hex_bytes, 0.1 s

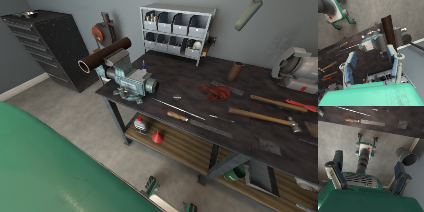R 207 67 216, 0 100 0, 87 0 -50, 116. L -201 6 480, -8 100 -2, -81 -5 59, 76. Camera 500, 0 75 66, 100 0 0

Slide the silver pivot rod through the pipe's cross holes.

7FD8E67D380080080100079974C89E78586B8ADB08
